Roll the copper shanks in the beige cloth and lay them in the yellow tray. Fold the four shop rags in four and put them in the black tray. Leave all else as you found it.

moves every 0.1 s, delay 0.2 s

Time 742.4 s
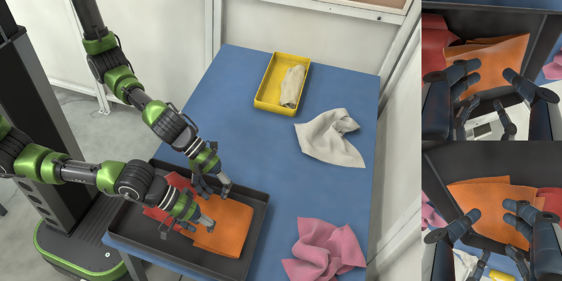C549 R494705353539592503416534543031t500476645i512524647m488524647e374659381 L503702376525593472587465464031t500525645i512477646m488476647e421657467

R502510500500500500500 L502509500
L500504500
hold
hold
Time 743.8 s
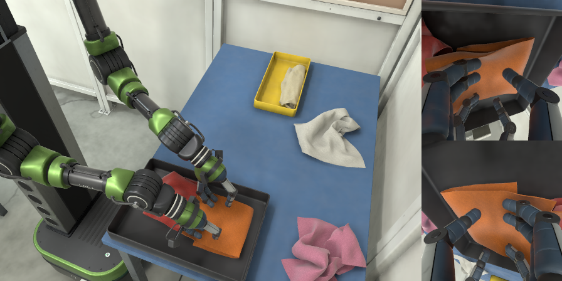C549 R498712352539592503416534543031t500476645i512524647m488524647e377659380 L507709375524593471587466464031t500525645i512477646m488476647e423656464

R504500498 L505501499
R504499499 L504501499
hold
hold
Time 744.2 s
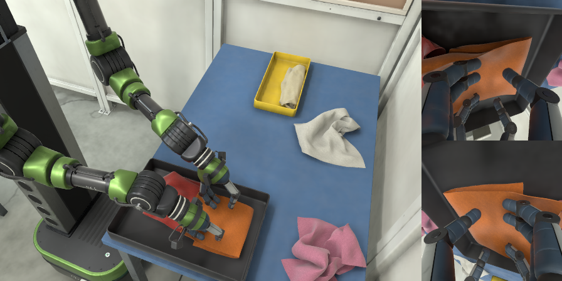C549 R499712351539592503416534543031t500476645i512524647m488524647e379658380 L509709374524593471587466463031t500525645i512477646m488476647e425655463

hold
hold
L499499501
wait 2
R500500500500499500500 L499500501
R500501500 L499502501
R501502500 L500504501500499500500
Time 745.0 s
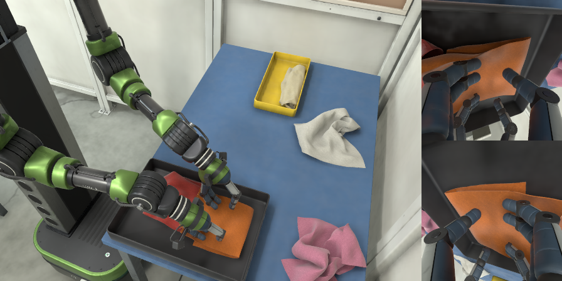C549 R500712351539592503416534543031t500476645i512524647m488524647e380658380 L509709374524593471587466463031t500525645i512477646m488476647e425655462

R501503500 L500505500
R503502499 L502504500
R504502499 L503503499
R505501498 L505502499
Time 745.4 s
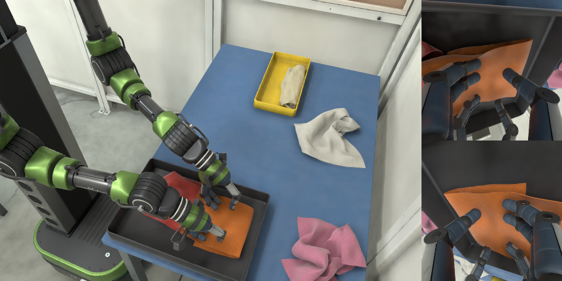C549 R500713351539592504416534542031t500476645i512523647m488524647e381658379 L509711374524593471587466464031t500525645i512477646m488476647e425655462

R505501498i500501500 L506502498
R506501498 L506501498
R506501498 L506501498
L505501498
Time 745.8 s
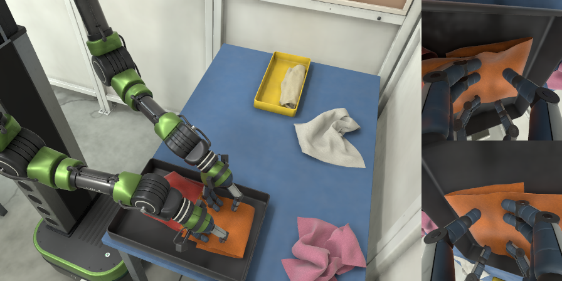C549 R502713350539592504416534542030t500476645i512522646m488524647e382658379 L511712373524593471587466464031t500525645i512477646m488476647e426654461

R503501499i500502501 L504500499
hold
Ri500503501 L501499500
Li500499500
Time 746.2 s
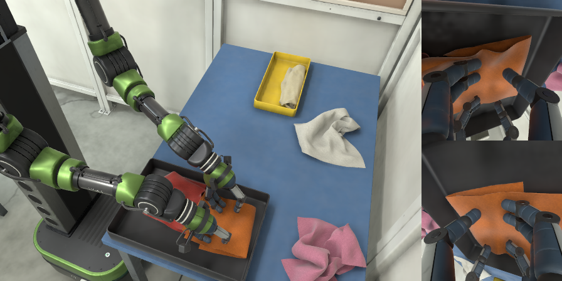C549 R504713350539592504416534542030t500476645i512522646m488524647e384657378 L513712372524593471587466464031t500525645i512477646m488476647e428653460

hold
Ri500504501
Ri500504502
hold
Ri500504502
Li500500501
hold
R499500501t500491500i500514501m500508500 L499497501t500508500i500491500m500492500
R499498500t500490500i500518501m500510500 L499491501i500489500
R499496500i500519500m500508500 L499485501500499500500i500489500m500494500
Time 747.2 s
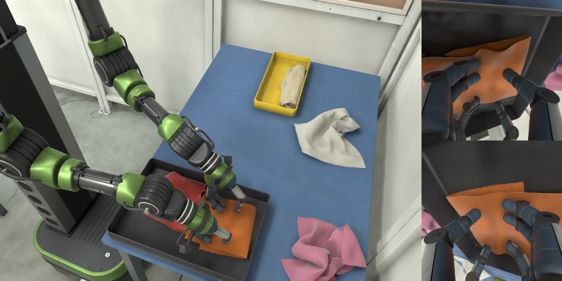C549 R504713350539592504416534542031t500475645i512523646m488524647e384657378 L513712372524593471587466464031t500525645i512476647m488476647e428653459

R499494501i500517500 L498479501500497500500i500493500
R498493501i500513500 L497479502499494501500i500499500
R498491501 L495483503499491503500i500503500
R498490501 L494489504498489504500
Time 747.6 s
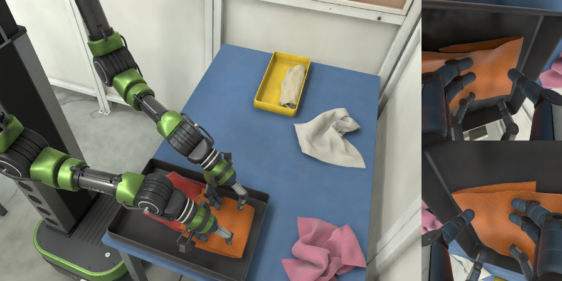C549 R504712349539592504416534542052t500466645i512538646m488533647e384657378 L513707372525593471588466466048t500532645i512465647m488469647e428653460

R498489500i500498500 L494492505499487504500
R498489500i500492500 L494494505499487504500
R497489500i500491500 L493494505499486504500
R496490500500501499500i500493500 L493494505499486505500
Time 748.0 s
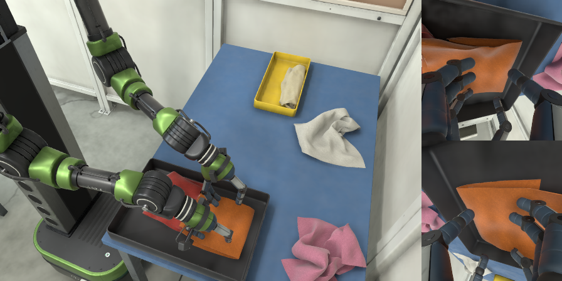C549 R503709349539592504416534542055t500466645i512542646m488533647e384657378 L511704374524593473593469478047t500532645i512468647m488469647e427654460

R495491500 L493494505498486505500
R495491500501501499500 L494494505498487504500
R494492500501501499500 L493494505498487504500
R494492501501501499500i500499500 L493494506499487504500
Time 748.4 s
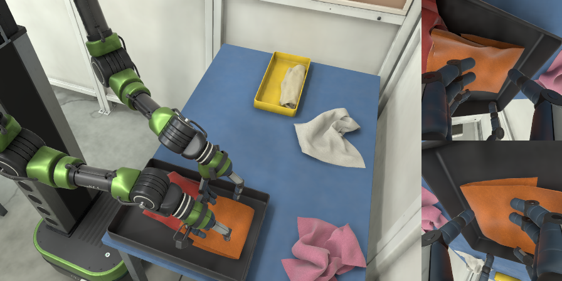C549 R502706349540592503417535543051t500466645i512534647m488533647e382658379 L509702375523594475596474493047t500532645i512468647m488469647e426653459

R492493501501501499500 L493494505499486505500
R492493500501501499500 L493494506499486505500
R491493500501501499500 L493494505499486505500
R491493500501501499500 L493495506499487505500
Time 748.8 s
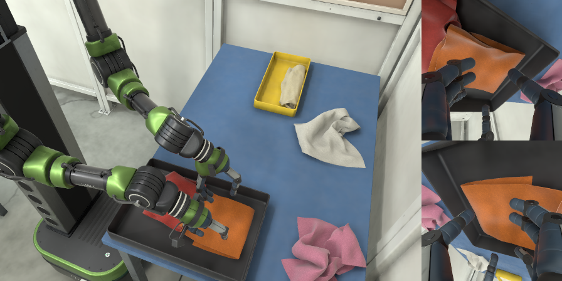C549 R500703349541591504417535544050t500466645i512534647m488533647e380658379 L507701377522595477597479508047t500532645i512468647m488469647e426653458

R491493500501501499500 L493495505499487505500
R491494500501502499500 L493495506499487504500
R490494500 L493494505499487504500
R490494501500501499500 L494495505498487504500
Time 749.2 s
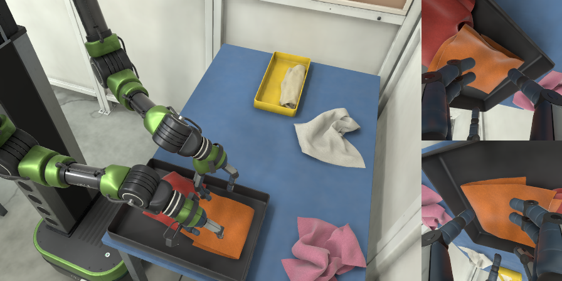C549 R498701349542591505418535546050t500466645i512533647m488533647e378659380 L505699378520596479596485523047t500532645i512468647m488469647e426653457

R491493501500501498500 L494496505498486505500
R491493501501501498500 L495497505498486505500
R491494500 L496498504499486505500
R491494500501501499500 L496500504499487505500
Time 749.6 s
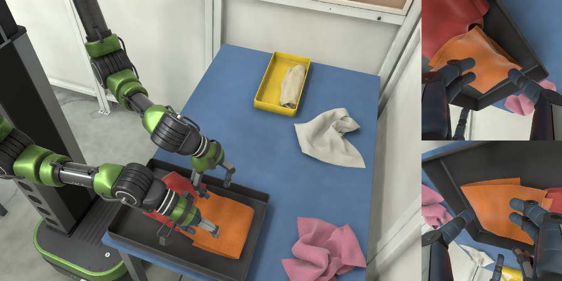C549 R495700349543590504420536547050t500466645i512533647m488533647e374659381 L503698380519596480592490537047t500532645i512468647m488469647e427652455

R491494500501501499500 L496501504499487505500
R490494500501502499500 L496501504499487504500
R490494500 L497500504499487504500
R490494501501501499500 L496500503499487504500
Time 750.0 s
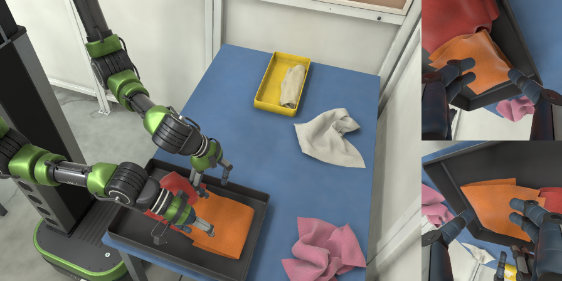C549 R492698349545589505421537548050t500466645i512533647m488533647e372660381 L502698381517597481586495551047t500532645i512468647m488469647e428651453

R490494501501501498500 L496501504498486505500
R490496501 L496501504498486505500
R490496501500502498500 L497501504498486505500
R490496501 L497500503499487505500
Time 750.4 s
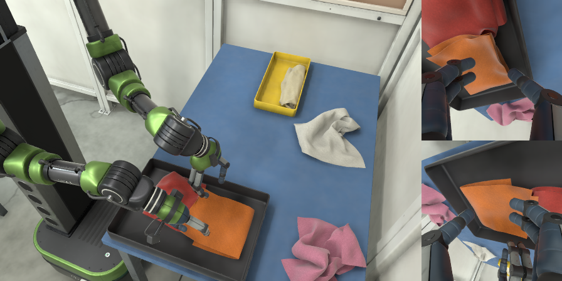C549 R489696349546589506422537550050t500466645i512533647m488533647e369660382 L501698382515597482577500564047t500532645i512468647m488469647e429650452

R489496502500502498500 L496501504499487505500
R489497502 L496501504499487504500
R489497502501502498500 L496501504499487504500
R489497502 L497500503499487504500
